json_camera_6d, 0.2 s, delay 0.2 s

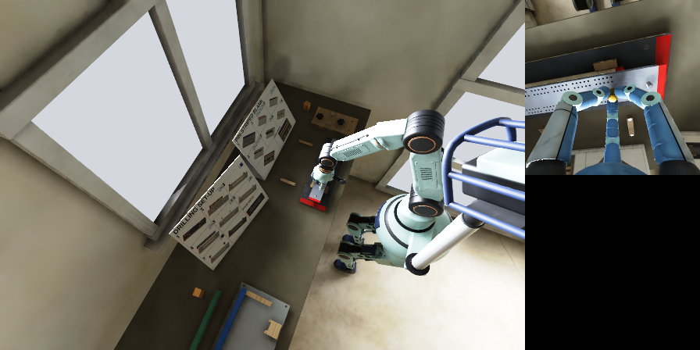R 277 42 1295, 4 48 88, -91 39 -17, 9, tips 0 -12 146, 11 6 146, -11 6 146. Base. Camera 1238, -3 -47 -88
{"arm": {"position": [0.277, 0.042, 1.295], "rotation": [0.420, 0.788, -0.451, -0.906, 0.388, -0.166], "gripper": 0.009, "thumb": [0.000, -0.012, 0.146], "index": [0.011, 0.006, 0.146], "middle": [-0.011, 0.006, 0.146]}, "base": [0.000, 0.000, 0.000]}

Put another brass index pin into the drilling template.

{"arm": {"position": [0.278, 0.046, 1.303], "rotation": [0.420, 0.788, -0.451, -0.906, 0.388, -0.166], "gripper": 0.000, "thumb": [0.000, -0.003, 0.141], "index": [0.000, 0.000, 0.140], "middle": [0.001, 0.000, 0.139]}, "base": [0.000, 0.000, 0.000]}
